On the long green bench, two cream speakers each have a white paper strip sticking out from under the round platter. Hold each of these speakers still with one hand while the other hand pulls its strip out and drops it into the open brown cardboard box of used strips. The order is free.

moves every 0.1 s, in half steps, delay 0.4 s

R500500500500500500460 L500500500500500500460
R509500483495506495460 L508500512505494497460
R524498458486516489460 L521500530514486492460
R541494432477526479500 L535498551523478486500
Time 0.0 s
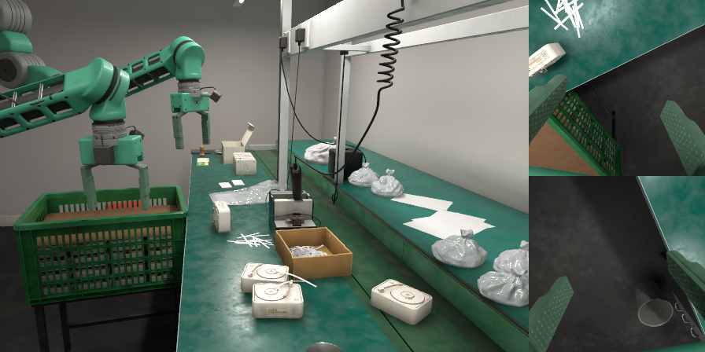C514 R421568445503600503600497492104e326524438 L445549530505600496448499415104e352512546

R555486415471534470460 L549494566530470479500
R564474408469538462460 L555484574534468472460
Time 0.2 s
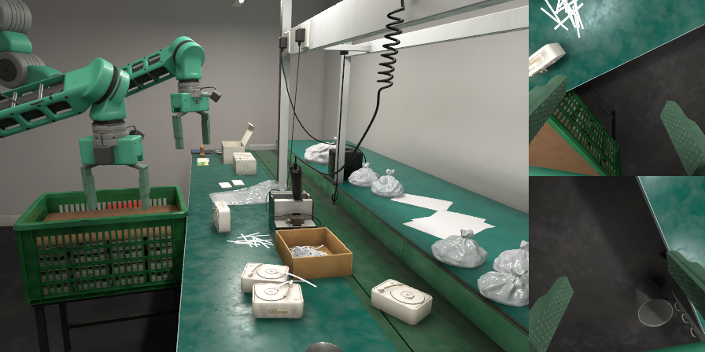C514 R421568444505600501599495490104e326524438 L446549530506600497449501414104e352512546

R570464407469540458460 L561476579537466466460
R572454412472538452460 L563466577536466462460
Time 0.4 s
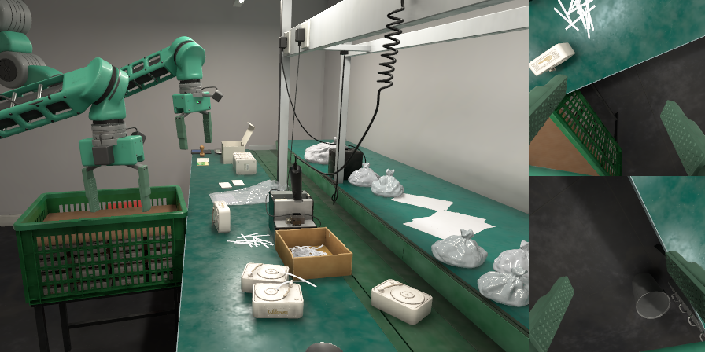C514 R424568440508600496598491485099e326525438 L448549534509600503454506412103e352512546

R573444416475534449460 L564458573534468460465
R571434424478530445460 L563446567532472457500
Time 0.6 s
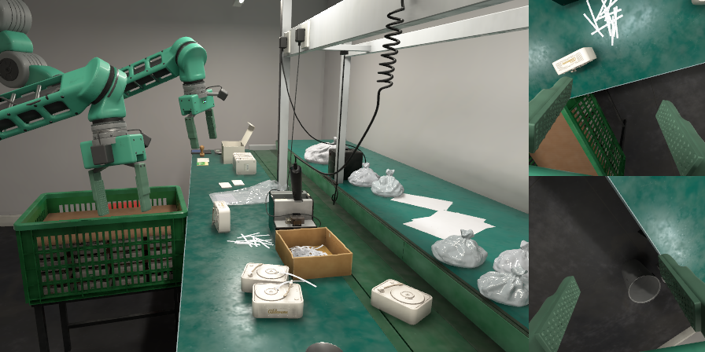C514 R430567430518597484594478474082e326526438 L453548541516598515465520408088e353512546

R571424434482526442460 L564438559531476455500
R571416446486522436460 L566426551530480449500
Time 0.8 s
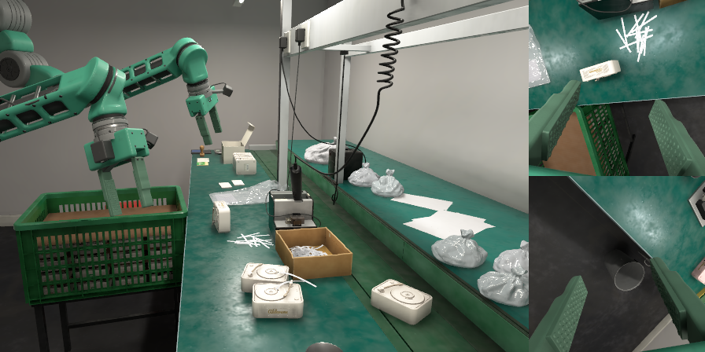C514 R437563421529591471585461465064e326527438 L460546549525592530479535409070e354513545

R569410458487518437500 L564422540528486446500
R567404470492512433500 L564414530525490444500
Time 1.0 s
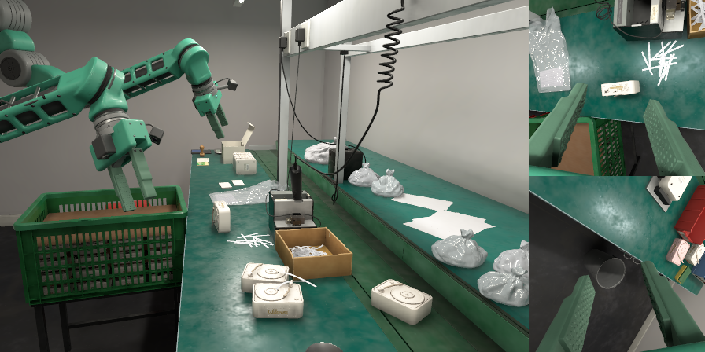C514 R446555411544579457568440459041e327529437 L468540558535582546499549413053e355513545

R564396484496504432500 L566410518523496443500
R561394499500496433500 L566402504521502443500
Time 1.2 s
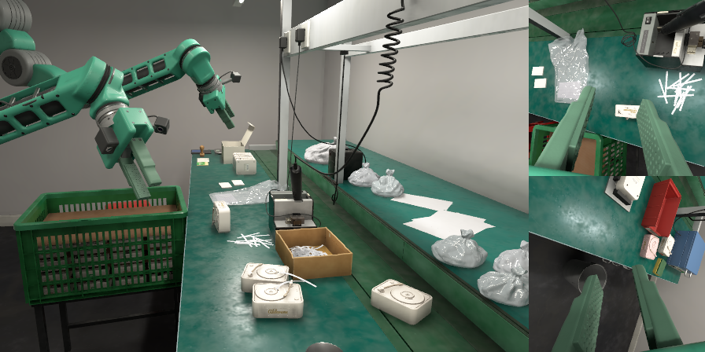C514 R453547405556566449550424457023e327530437 L475533563544570557515557419040e356513544

R557392513502490433500 L563402489519508443500
R553396530506484436500 L562400471515516442500
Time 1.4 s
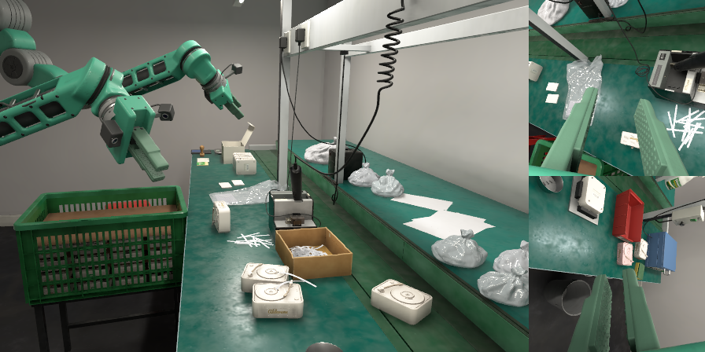C514 R458540402563554445535416458010e327531437 L479526566551558563525559424040e357513544

R548398548509476439500 L561404455513522443500
R541402565513466441500 L561408436510530447500
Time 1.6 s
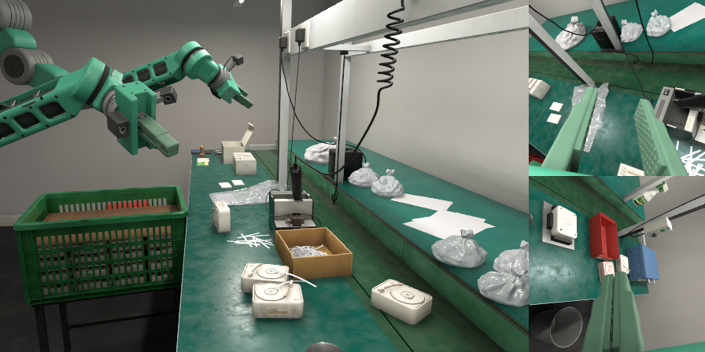C514 R465529401574537444513410458000e327532437 L486517568561542567538558429040e357513543

R534410578514460448500 L556418421509536453500
R525424592514454456500 L550430406505544460500
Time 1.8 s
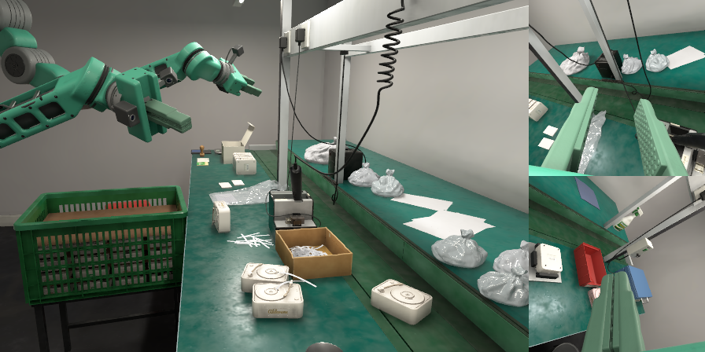C514 R472516403584516448490410456000e328533437 L494504566572521566549552430040e358513542

R520436608517448463500 L545442392502548466500
R512456590515454474500 L532460408501542476500
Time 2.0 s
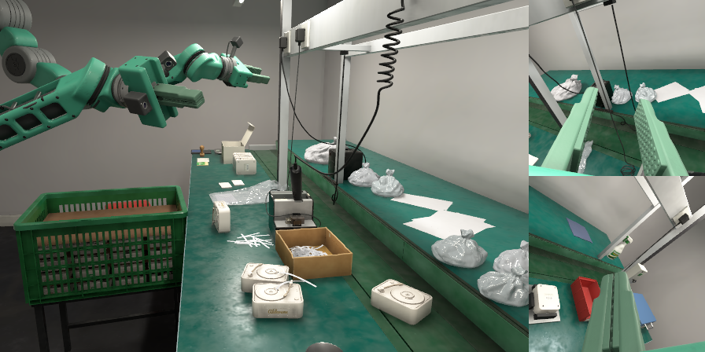C514 R475508408589504455480414453000e328533437 L499497561578508562552547428040e359513542

R503476558509470485500e494474501 L517484440500528488500e498506500
R498490530503484494500e494484501 L508496467499516494500e500502500
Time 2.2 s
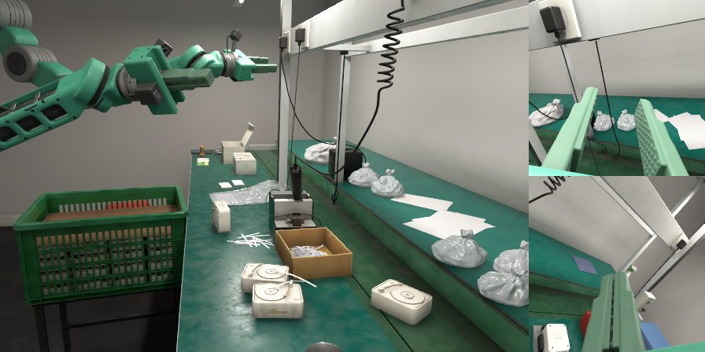C514 R479499416594489469473421445000e329534437 L504489553586494551549541423040e360512541

R499500528503486496500 L507496475501512496500
R501498525503488496500 L506498477500510498500
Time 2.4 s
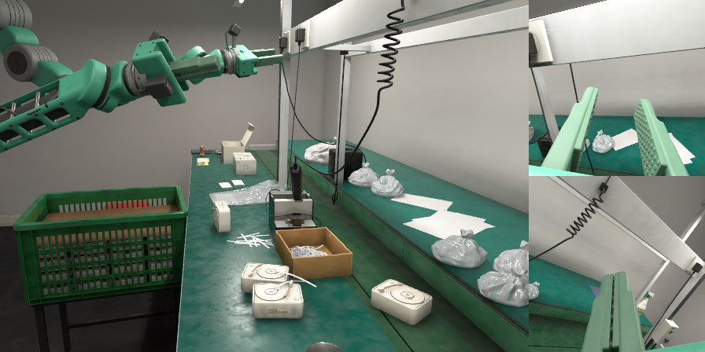C514 R481493427597479485475428435000e329534437 L509483542592484536540536416040e360512541

R499498524502488498500 L504498478500510498500
R500492522502488498500e482380501 L504500476498510498500e502504500
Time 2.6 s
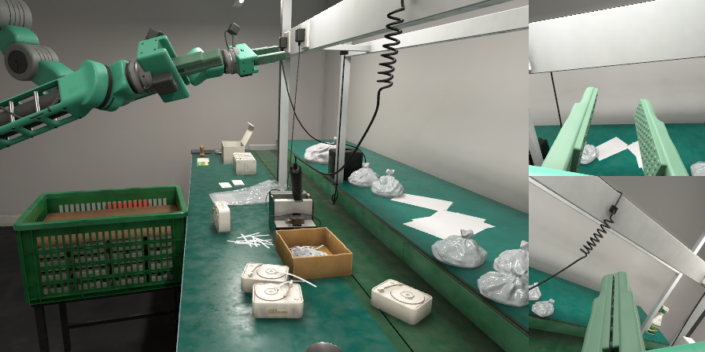C514 R481491431597476492478430432000e328532437 L510482537594481529534535413040e360513540

R500494522502486498500 L504498476500510498500
R499496526504486499500 L504502476500510500500
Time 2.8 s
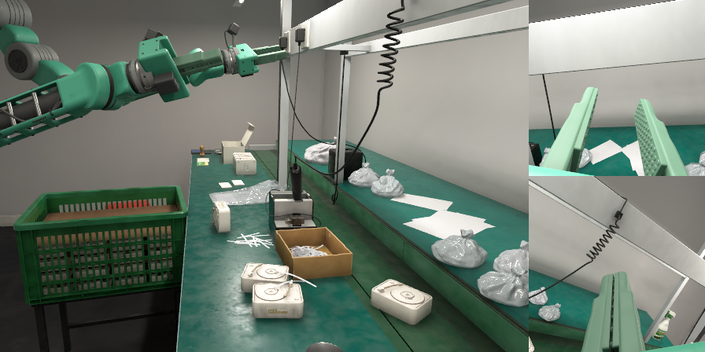C514 R481491434597475497480432430000e328529437 L511482534595480525531535411040e360512540

R496482530505486497500 L504494478500510498500
R499492526503486496500 L506496479498510498500
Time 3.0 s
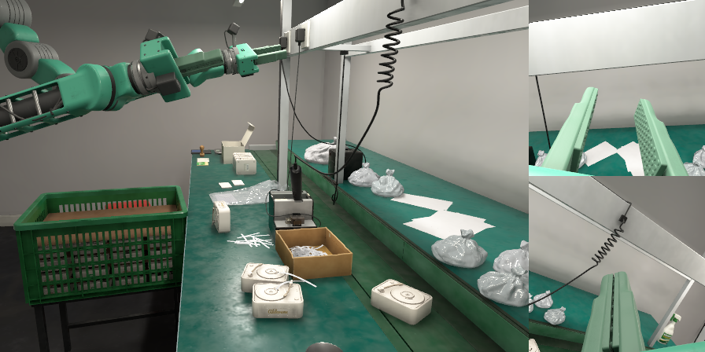C514 R481490436597474499481432429000e327526437 L511482533595479522529534411040e360512540

R498496534504482499500 L506502467498514500500
R494502554508474501500 L506508446498524502500
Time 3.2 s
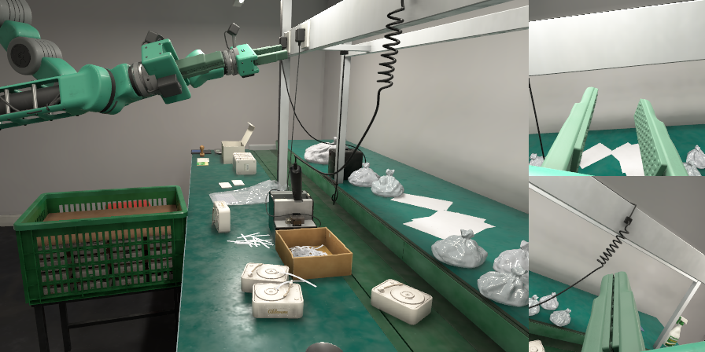C514 R481491437597474502484433428000e326516437 L512482530596479519526534410040e361513540

R491504571509466504500e502500500 L507514432499530504500
R490510575509462506500 L505516428499530506500
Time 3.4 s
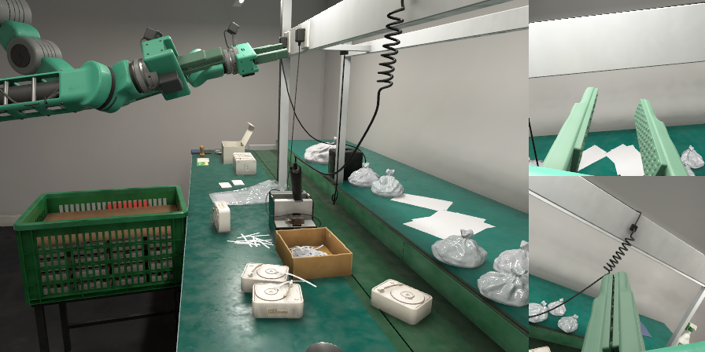C514 R481489441596473508487434426000e325509437 L512481527596478515522533408040e361513540

R489516571506464511500 L505522430497530507500
R483522566506466513500 L502528433496528511500
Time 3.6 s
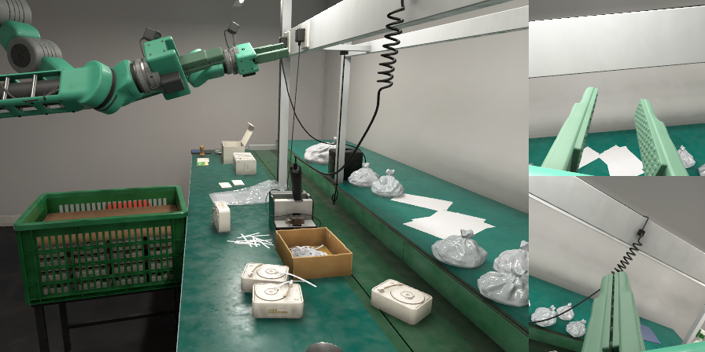C514 R480489444595473513492436424000e325507437 L513481524597478510517533407040e361512540

R482526564507466516500 L500534435497528514500
R483524556507470516500 L498528445498524512500
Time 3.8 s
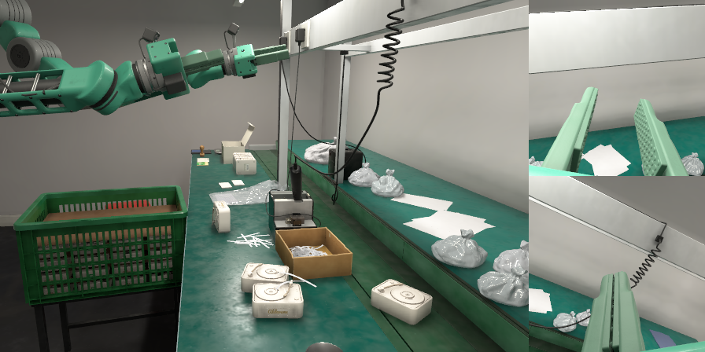C514 R479490454593474527506439421000e326506437 L513484515598481497504533406040e361512539

R488518541504480513500 L497524461498518510500
R488518530502484513500e500518500 L495522471500512510500e498446502
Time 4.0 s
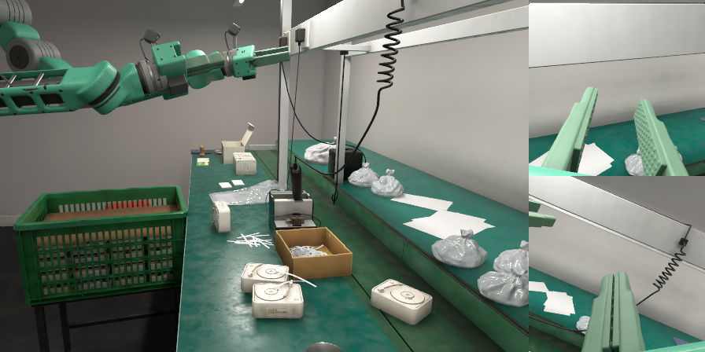C514 R478492459591477535515440421000e326505437 L514485509598483490496531405040e361512539

R489518524500486510500 L495522475500510510500
R490518522500488510500 L497522473498512510500e504432499
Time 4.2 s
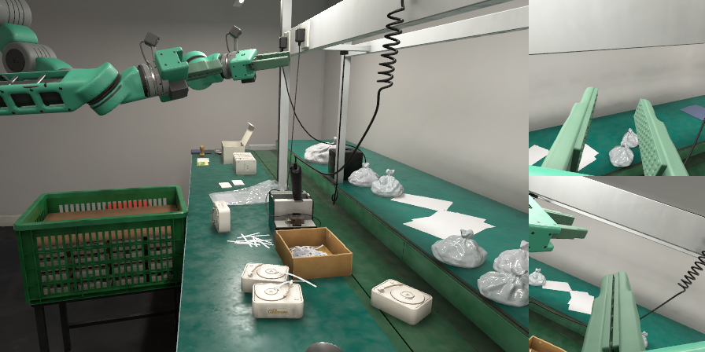C514 R476495466587481545527444422000e326504437 L513489503597487481485530406040e361508539

R492516523502488511500e502502500 L493518474498512510500e502448498
R489520524502488513500e502508500 L491532470500514512500e502470498
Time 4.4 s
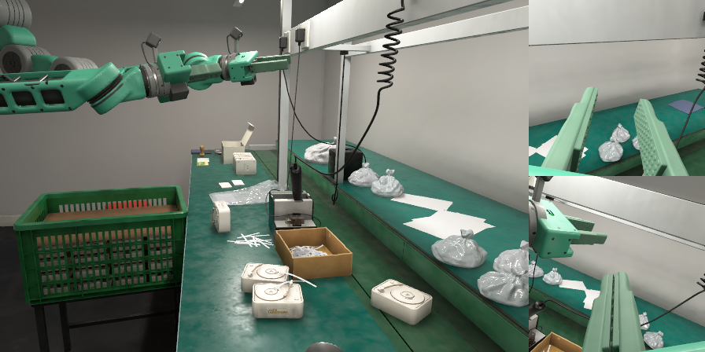C514 R475497470585484550535446423000e327504437 L513491499597491476479529407040e361500539

R487518524500488510500 L492530466499516514500e504478499
R487522524500486512500e500500500 L492532468499514516500e504486499
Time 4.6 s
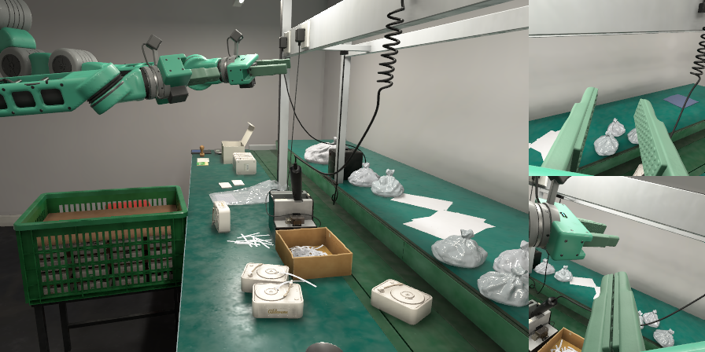C514 R474499472583487554540447425000e327507437 L513493497596493474476529407040e361495538

R485528526501486516500e502500500 L491540470499512518500e502496498
R485530526501486518500e502502500 L489544473499510518500e500500498
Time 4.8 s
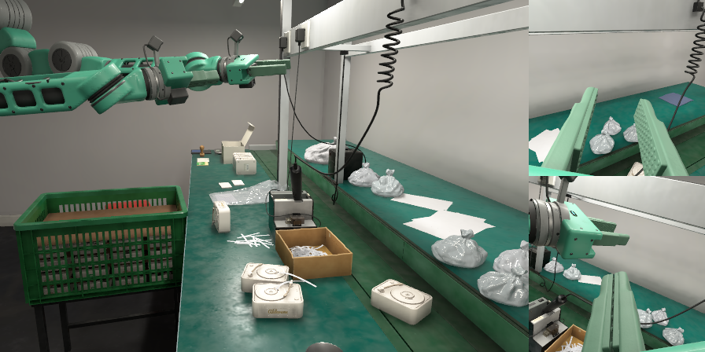C514 R473501475581490557546450427000e327506437 L512494495595495471473528408040e361490538

R483532525500486520500e502502500 L488538475501510518500e500498498
R483532525498486520500e504504501 L488536477501510518500e502494498
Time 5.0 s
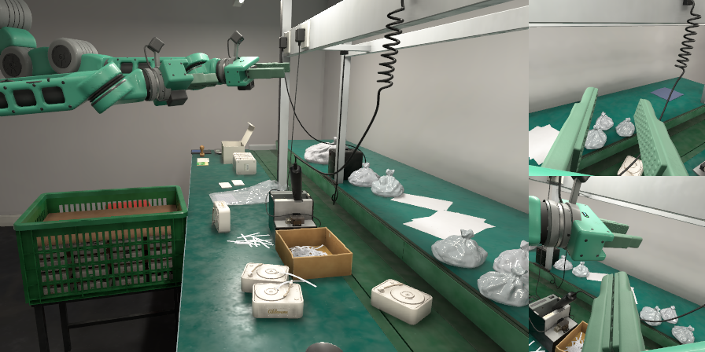C514 R472502477579493561550451429000e327507437 L512496492594499466467527409040e361488538

R481534525498486520500e504504501 L488538477501510518500e504494499
R470556531496484532500e504506501 L479566472500512531500e503496496
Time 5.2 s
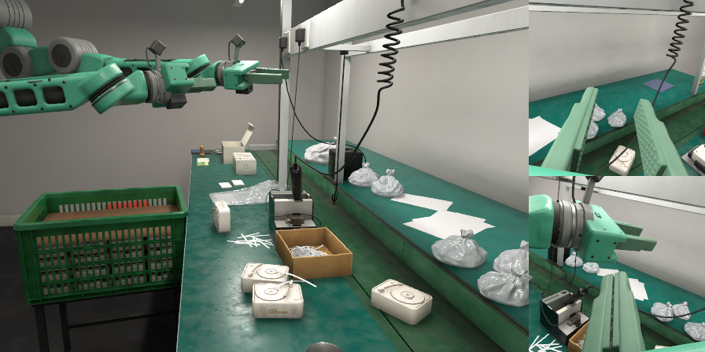C514 R470505480576498565557455431000e327507437 L511501489592505462462524411040e361488538

R455582536493480550500e506514501 L465594467504512545500e505496495
R447596533491480559500e508520501 L455610477506508554500
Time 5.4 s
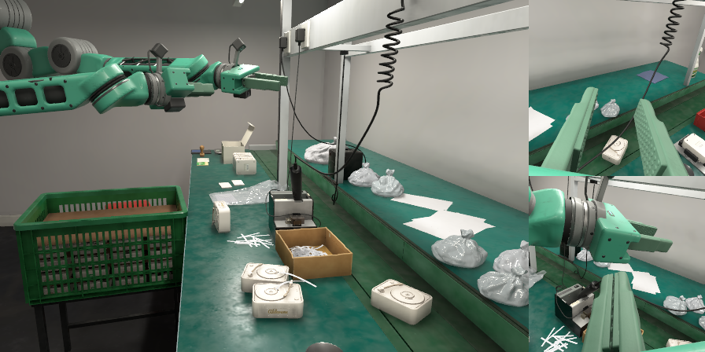C514 R468510483572504569565460435000e328507438 L509506486590512458456521413040e361487538

R449592523489486559500e510522502 L453606491506504552500e503504496
R457576514487492548500e510516502 L459584502506498544500e503510496
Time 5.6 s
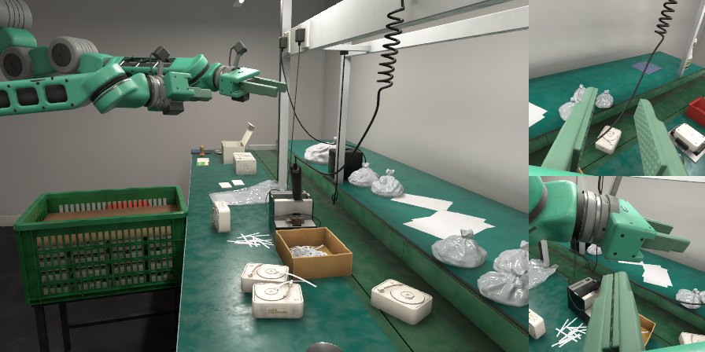C514 R466513485569509572569464438000e328508438 L508509484588517456453519414040e361487538

R468558508489496537500 L468564506508496534500e501510496
R483528503492498519500 L483528505505498517500e500502498
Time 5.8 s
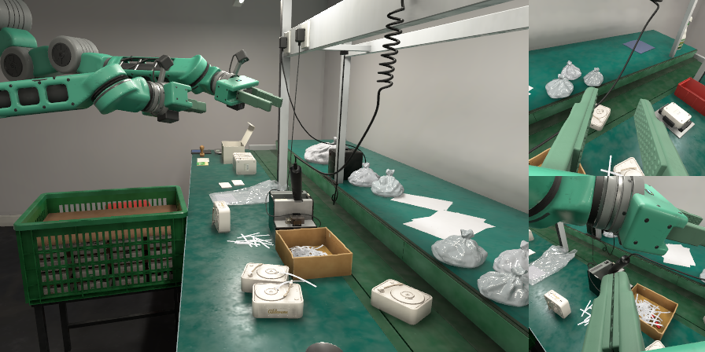C514 R461522489561523576579477444000e328509438 L504520481582533452447512416040e362487537

R494512499497498507500 L496510501503500507500
hold
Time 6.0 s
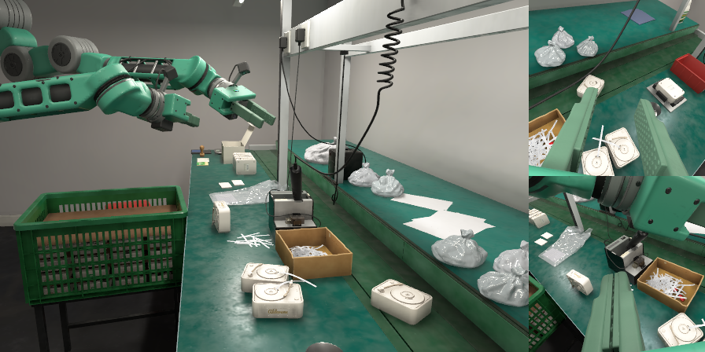C514 R455533491549540577585494448000e329512438 L498533481573551454445502417040e362488537

R500500500
L500500500
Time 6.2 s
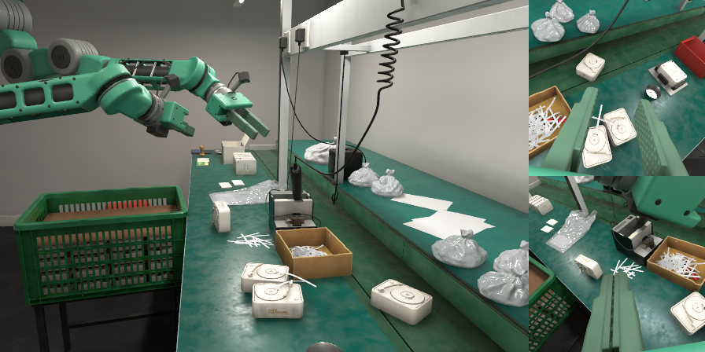C514 R453537492546546576586499449000e330512438 L496536481569557455446500416040e362489536

hold
hold
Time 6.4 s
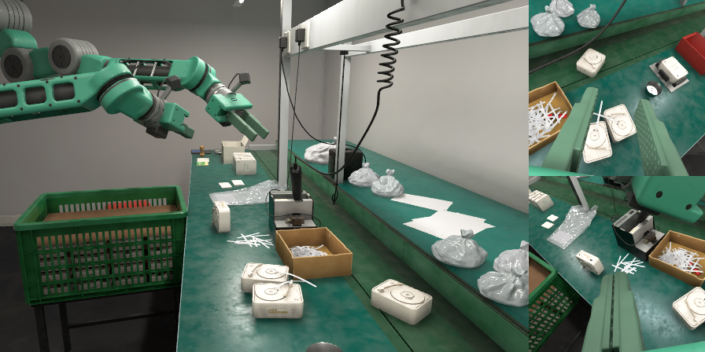C514 R453537492545547576586500449000e330512438 L496537481569557456446500416040e362488536

B506495500
B517485500
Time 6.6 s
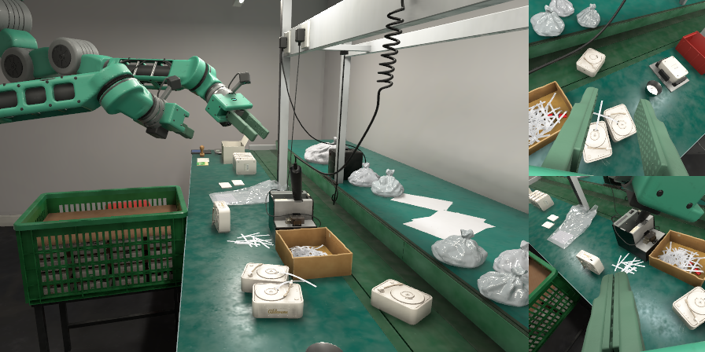C514 R453537492545547576586500449000e330512438 L496537481569557456446500416040e362488536

B529474499
B537467499
B539464499
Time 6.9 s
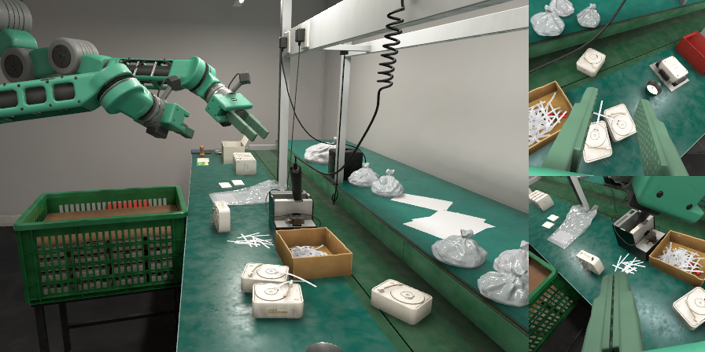C514 R453537492545547576586500449000e331512437 L496537481569558456446500416040e363488536

B536468500
B529474500
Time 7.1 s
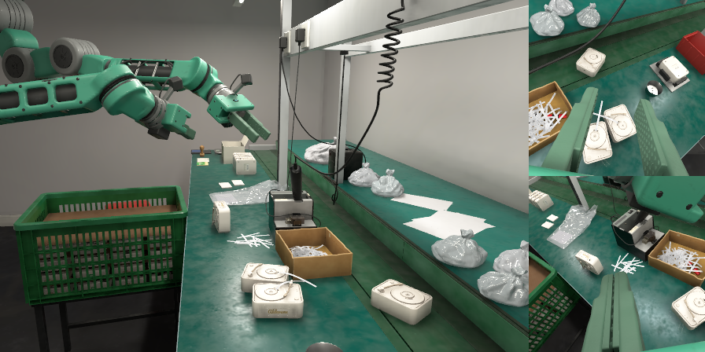C514 R455537490545547576586500449000e333512436 L498537480569558456446500416040e365488534

B517485500
hold
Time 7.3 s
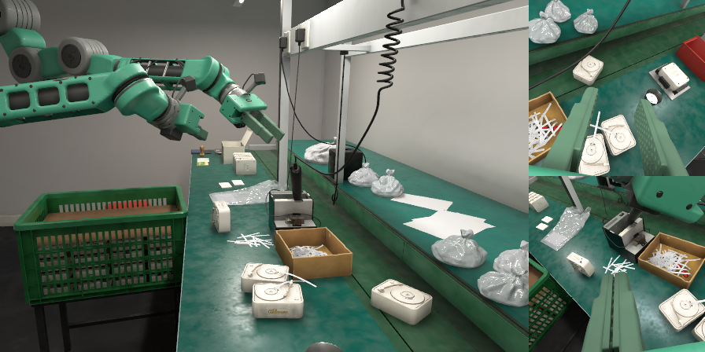C514 R467537482545547576586500449000e347512427 L510536472569557455445500416040e379488526

hold
L495504503
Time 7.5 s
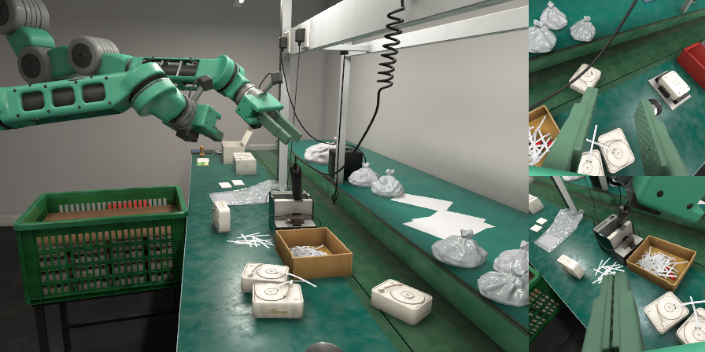C514 R474537478545547576586500449000e351512425 L517536467569557455445500416040e383488523

hold
hold
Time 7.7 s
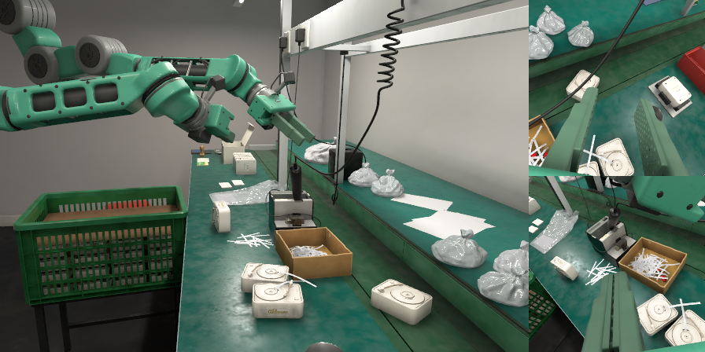C514 R480536474545547576586499449000e356512421 L523536464569557455445500416040e388488520

hold
hold
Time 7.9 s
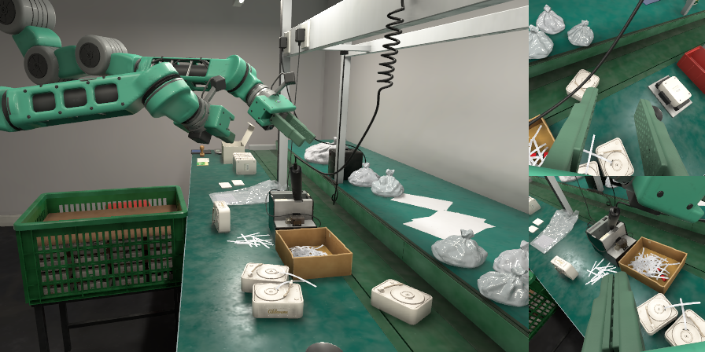C514 R478537475545547576586500449000e356512422 L521537465569558456445500416040e388488520

R500504500 L500504500
R500510500e500510500 L500510500e500510500
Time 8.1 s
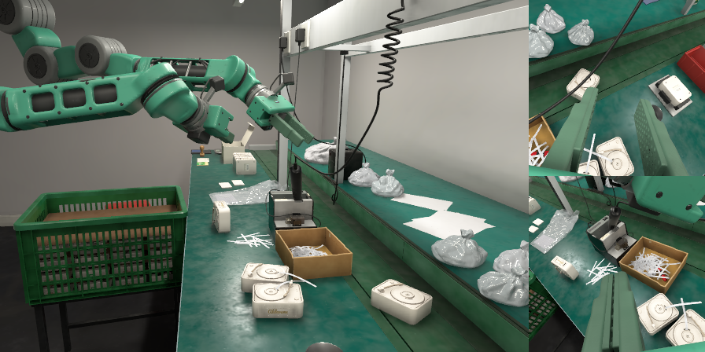C514 R479537475545547576586500449000e356512422 L521537465569557456445500416040e388488520

R500520500e500522500 L500520500e500520500
R500528500e500530500 L500528500e500530500
R500536500e500536500 L500534500e500536500
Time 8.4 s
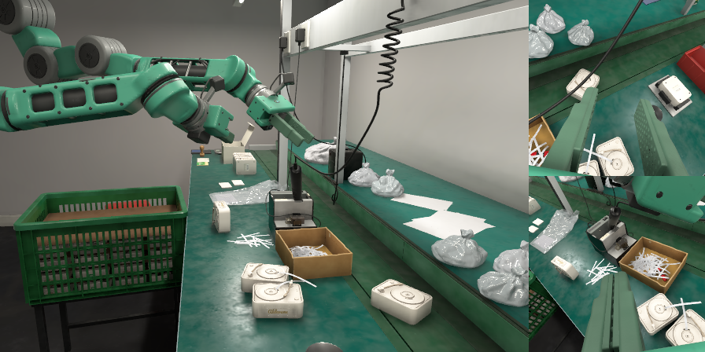C514 R479537475545547576586500449000e356512422 L521537464569557456445500416040e388488520

R500542500e500540500 L500544500e500542500
R500550500e500544500 L500552500e500546500
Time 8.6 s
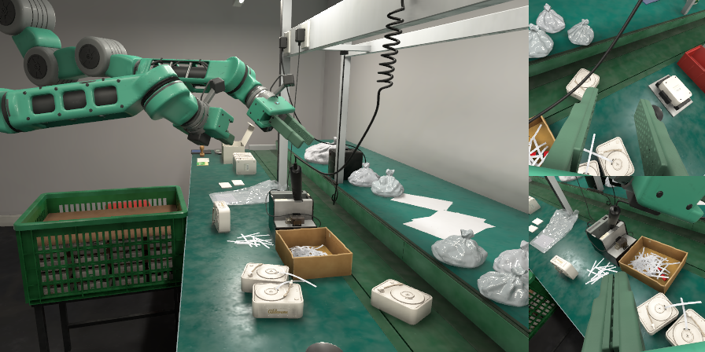C514 R479538475545547576586500449000e356512422 L521538464569557456445500416040e388489520

R500552500e500546500 L500552500e500546500
R500550500e500546500 L500546500e500546500
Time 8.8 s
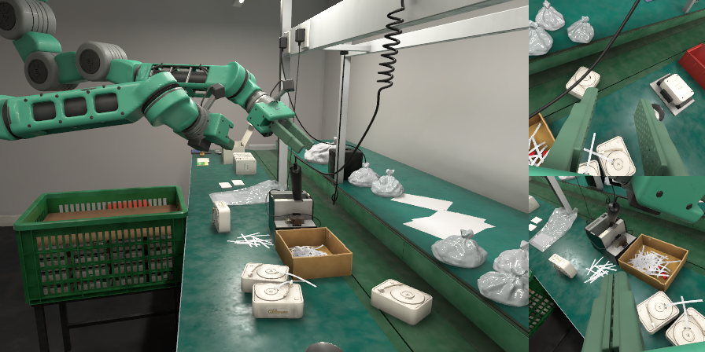C514 R479543475545547576586500449000e356517422 L521542464569557456445500416040e388494520

R500546500e500546500 L500546500e500546500
R500544500e500546500 L500546500e500546500
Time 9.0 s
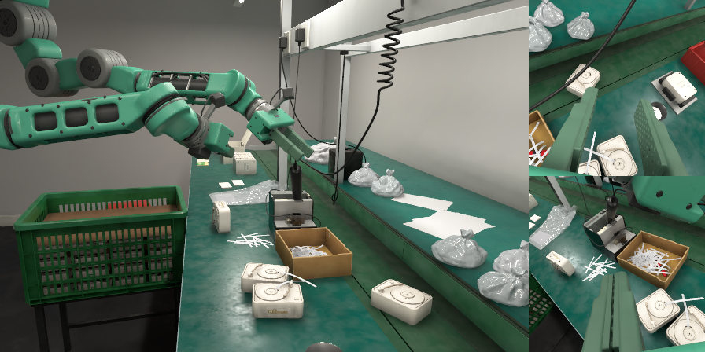C514 R479546475545547576586500449000e356519422 L521546464569558456445500416040e388496520

R500544500e500546500 L500544500e500544500
R500544500e500544500 L500542500e500544500
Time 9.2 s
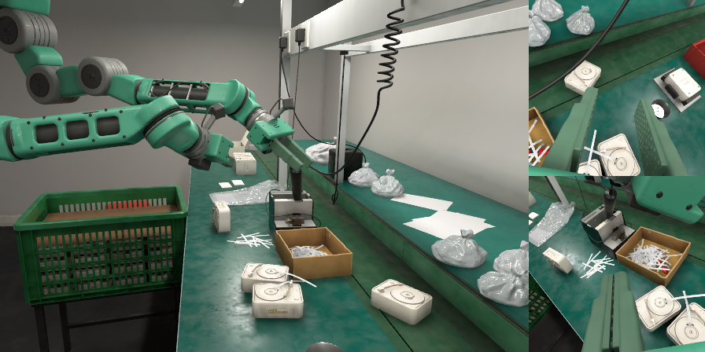C514 R479552475545547576586500449000e356524422 L521552464569558456445500416040e388501520

R500542500e500544500 L500542500e500544500
R500544500e500544500 L500544500e500544500
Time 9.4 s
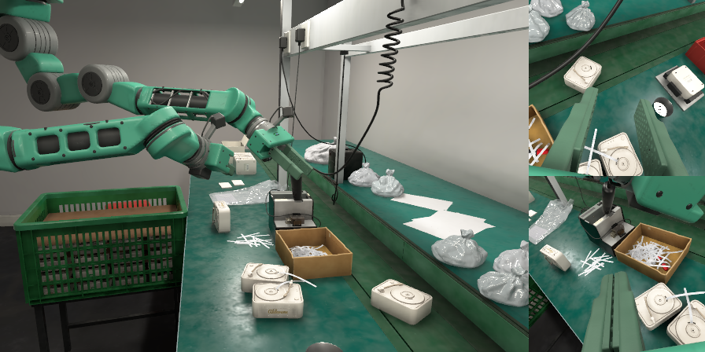C514 R479557475545547576586500449000e356529422 L521557464569558456445500416040e388506520

R500546500e500544500 L500546500e500544500
R500546500e500544500 L500546500e500544500
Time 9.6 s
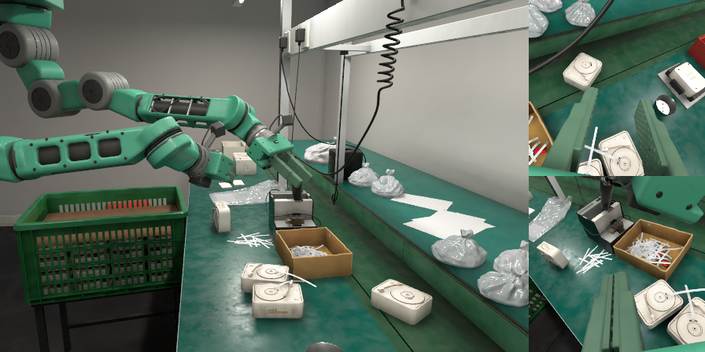C514 R479561475545547576586500449000e356534422 L521561464569557456445500416040e388510520

R500540500e500542500 L500542500e500544500
R500540500e500542500 L500538500e500542500
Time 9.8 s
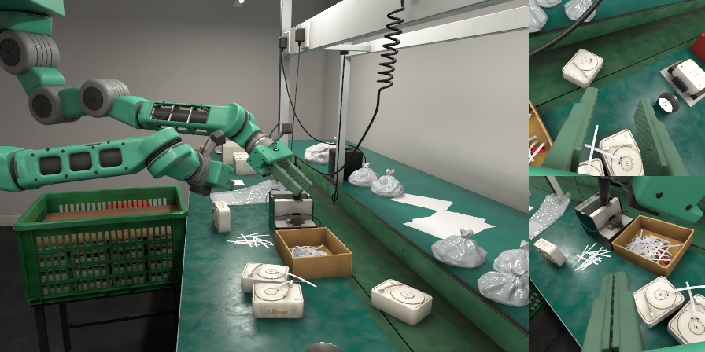C514 R479566475545547576586500449000e356538422 L521566464569558456445500416040e388515520

R500544500e500542500 L500544500e500542500
R500544500e500542500 L500544500e500542500
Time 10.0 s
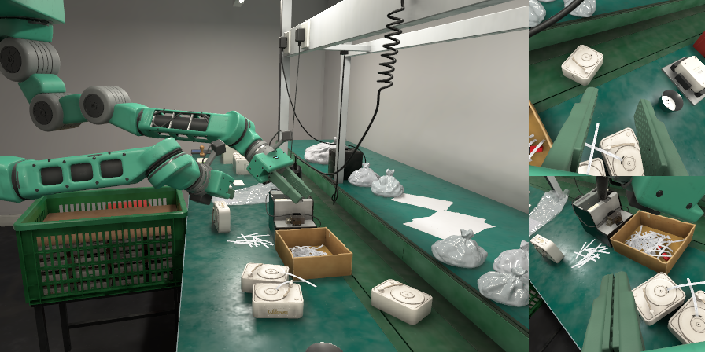C514 R479571475545547576586500449000e356543422 L521571464569558456445500416040e388520520

R500542500e500542500 L500544500e500542500
R500538500e500542500 L500536500e500540500
